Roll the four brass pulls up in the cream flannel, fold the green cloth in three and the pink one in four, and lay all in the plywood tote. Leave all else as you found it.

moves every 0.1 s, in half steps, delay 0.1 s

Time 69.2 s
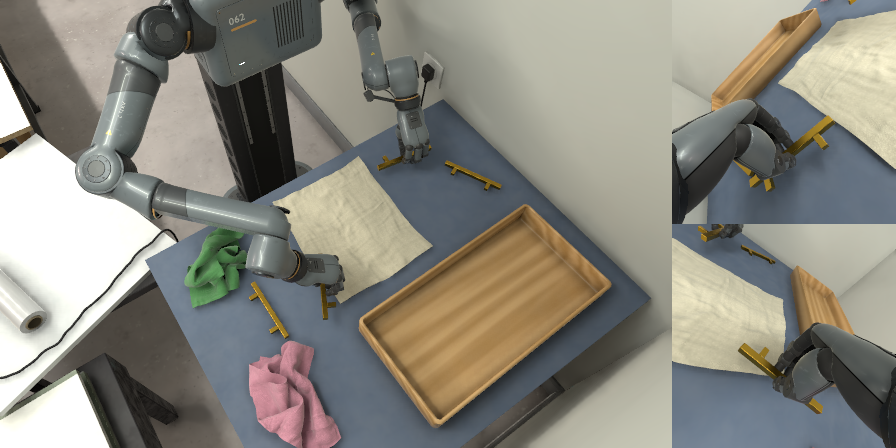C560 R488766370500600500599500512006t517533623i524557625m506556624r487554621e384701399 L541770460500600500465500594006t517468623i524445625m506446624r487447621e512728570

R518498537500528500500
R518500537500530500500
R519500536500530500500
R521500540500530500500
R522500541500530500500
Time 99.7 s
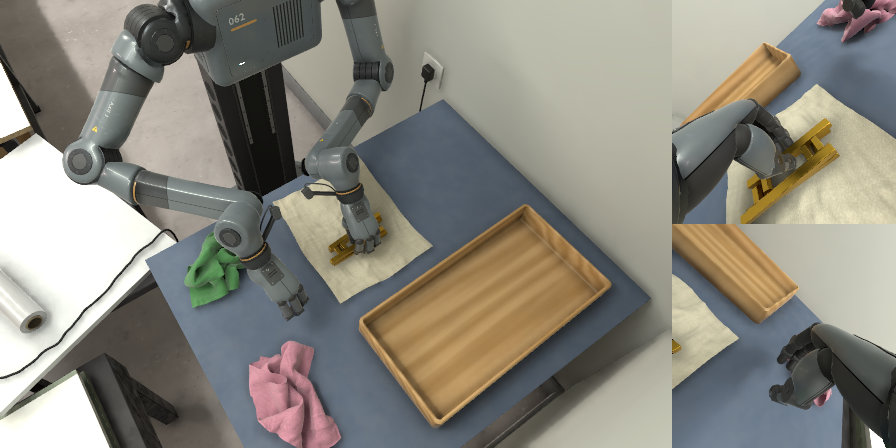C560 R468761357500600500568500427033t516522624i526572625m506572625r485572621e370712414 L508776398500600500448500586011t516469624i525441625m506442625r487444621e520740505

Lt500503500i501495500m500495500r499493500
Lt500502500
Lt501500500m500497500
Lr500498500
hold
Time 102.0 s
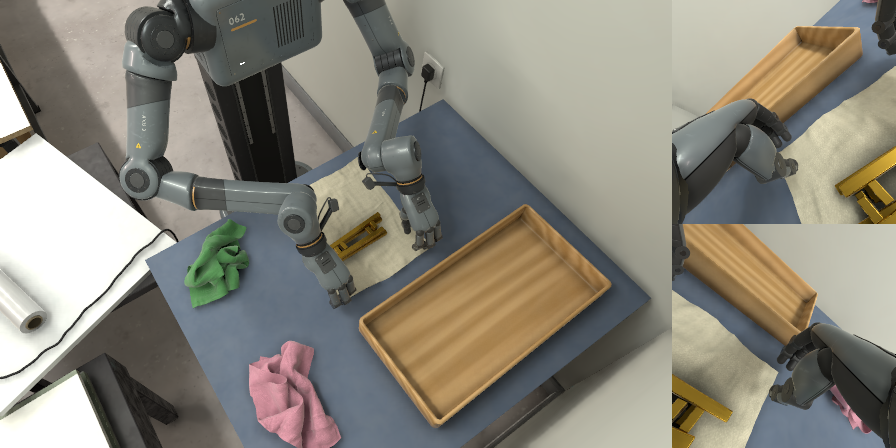C560 R496773368500600501559501419034t516522624i526572625m506572625r485572621e396727415 L544773400500600500449500586030t517476624i526430625m506430625r485430621e534736511

R503532503e506504502 L501534501
R499520501500500500500 L497520500
hold
hold
hold
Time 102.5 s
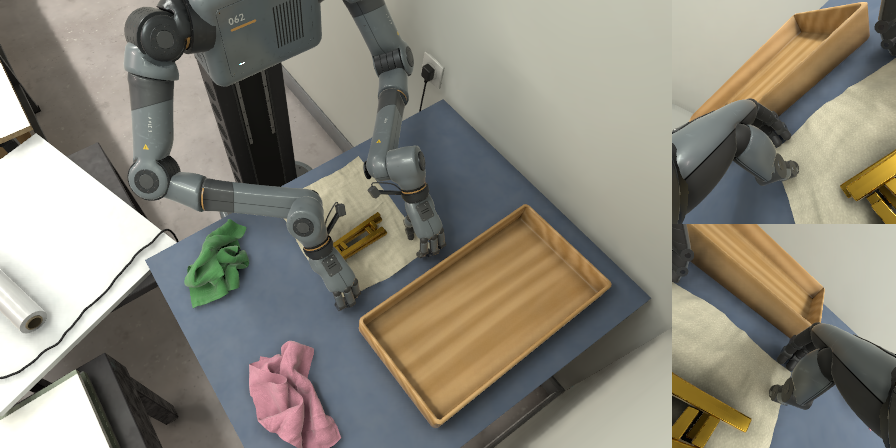C560 R497779369500600500558500418034t516522624i526572625m506572625r485572621e397727415 L545779400500600500449500586033t517478624i526428625m506428625r485428621e533736511

R499500501500502500500 L497500503
R497502503500504500500 L497502503
R499504504 L499502504
R499504504500504500500 L498502506
L499502504503500500500
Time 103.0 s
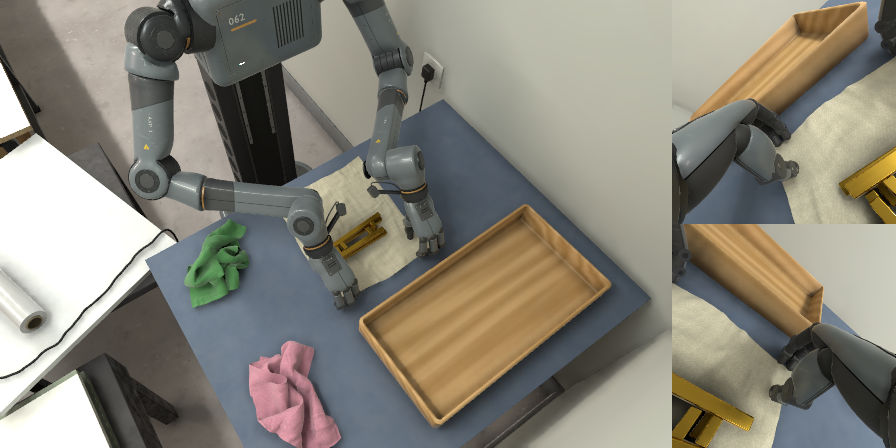C560 R497779370500600500556500417034t516522624i526572625m506572625r485572621e397728416 L545779401500600500449500586033t517478624i526428625m506428625r485428621e533737512

hold
L499500499500500500500
hold
Li500501499
R500502500 L500502500
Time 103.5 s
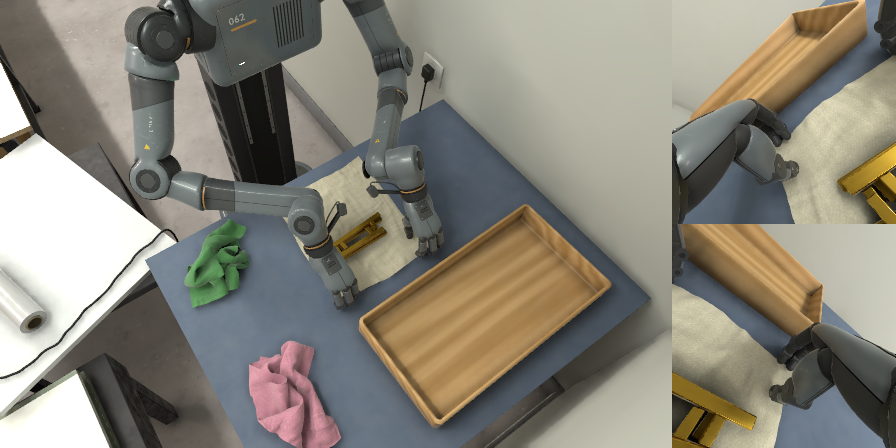C560 R497779370500600500555500417034t516522624i526572625m506572625r485572621e397728416 L545779401500600500449500586033t517478624i526428625m506429625r485428621e533737512

R500504500 L500504500
R499506501
R499506501 L500504500i500499500
R500508500
R500508500t500501500i500499500m500499500r500497500 L500506500t500498500i500501500m500501500r500502500
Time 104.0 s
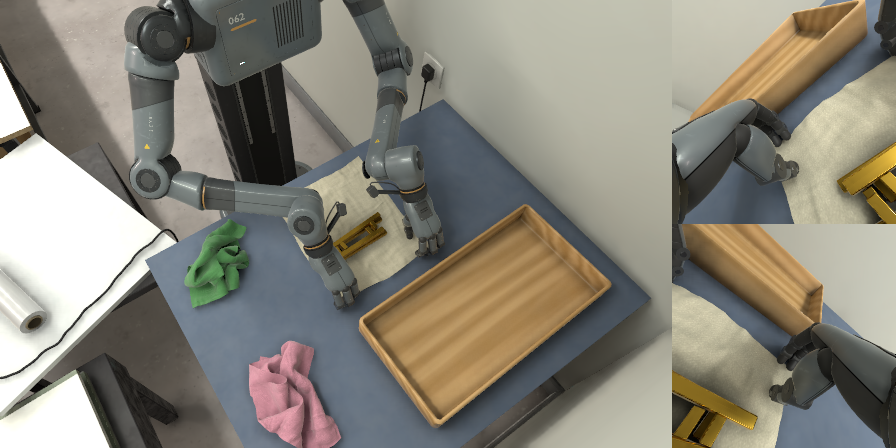C560 R497780370500600500555500417033t516522624i526572625m506572625r485572621e397729417 L545779401500600500449500586033t517478624i526429624m506429625r485428621e533737512

R499508501t501506499i500496499m500498499r501493500 L500506503t501494499i500502500r500505500
R497508503t501512498i499493499m500496499 Lt501486497i500506499m500504499
R497506503t502520495i499489497m500494498 L500506503t502476493i499511497m500507498r500504500
R497506503t503526491i499485496m500492498r500498500 L499506504t503473490i499515496m500509497r500503500
Rt503522492i499487496m500492498r500497500 L499504504t502479492i499513497m500508498r500503500
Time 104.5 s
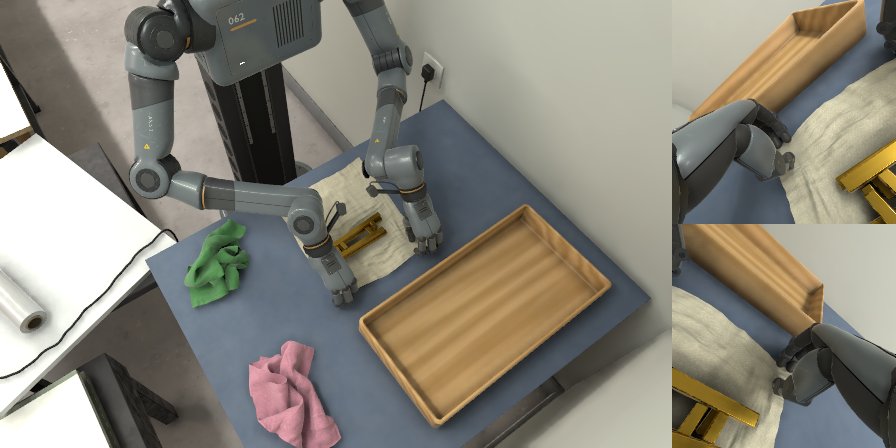C560 R497780371500600500555500417005t518541619i525560622m506565622r486565621e396729417 L544780401500600500449500586002t518456618i525440622m506436622r486434621e532737513

R497504503i499490497m500494499r500497500 L499502504t501492498i499506499r500504500
R496502504t501506499m500496500r500495500 L499500504t498519508i500494503m500497503r500501500
R496504504t501504500i499494499r500496500 L497502503t499513506i500496502m500496503r500504500
Rt501502500m500498501r500496500 L497506503t499515505i500495502m500497502r500501500
R497506503t500501500r500496500 Lt500500501i500497501r500504500
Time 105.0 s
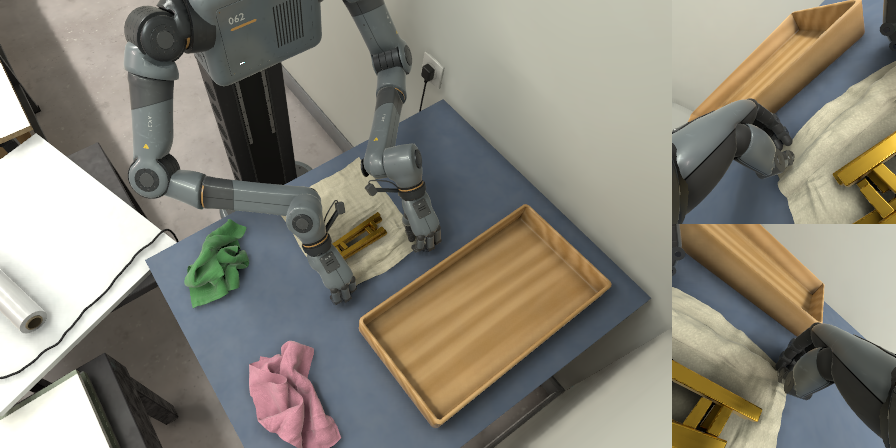C560 R496780372500600500555500417000t518548618i524557623m506558622r486560621e396729418 L544780402500600500449500586009t517464622i525439623m506437624r486438621e532737514

R497508503t500501500m500498500r500496500 L499506504t501491498i500502500m500501500
R497508503t501503500m500498500 Lt502482494i499507498m500504499
R497508503t501504499i499493498m500498500 L499508504t503474488i499514495m500507497
R496508504t502508497i499491497m500497499r500499500 L497506503m500507498r500501500
Rt502513494i499487496m500495499r500499500 L497504503t502484492i499511496r500501500
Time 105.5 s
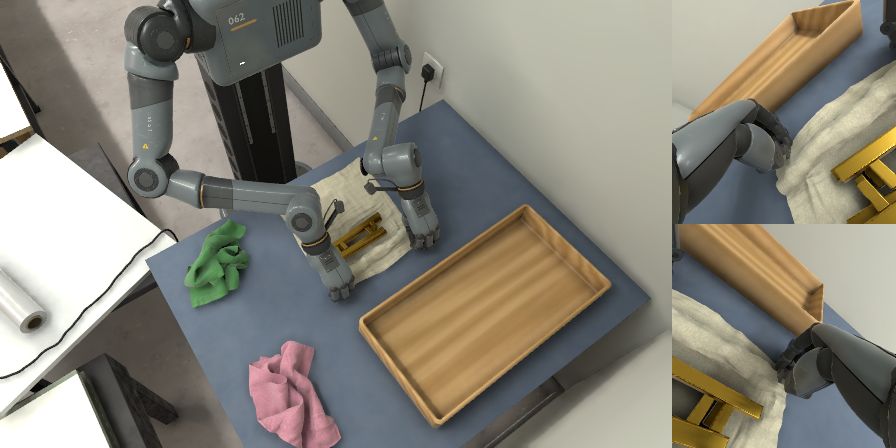C560 R496780372501600499555499417000t518548619i524557623m506556623r487556621e395729418 L543780403500600500449500586000t517450618i525442623m506443622r486441621e532737514

R495508503t503514493i499487495m500495498 L499504504t503489495i499510497r500501500
R495508503t503515492i499486494m500495498r500498500 L499504504t500511506i500499502m500500503r500504500
R496508504t503515492i499485494m500495498 Lt500509506i500500502m500501503r500505500
L499506501t499506504i500501501m500502501
Rr500499500 Lt500499501i500503500m500505500r500505500
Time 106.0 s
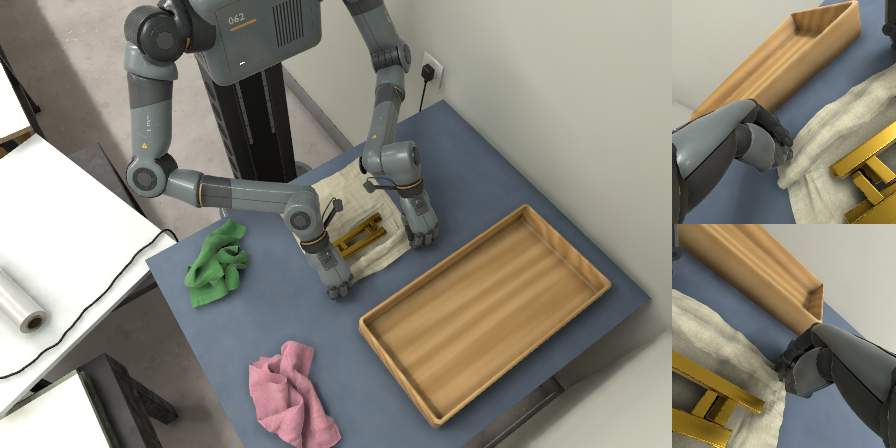C560 R495780373501600499555499417000t517549618i524556623m506555623r487554621e394729418 L543780404500600500449500586000t517458624i524442625m506445625r487446621e532737515

Rt503516492i499485494m500494498r500499500 Lt500496500i500505500m500505500r500505500
Lr500505500
Ri499484493r500499500 L501506501i500505500m500505500r500504500
Rm500494497r500499500 Li499506500
R497508500t504517491 Li499506499
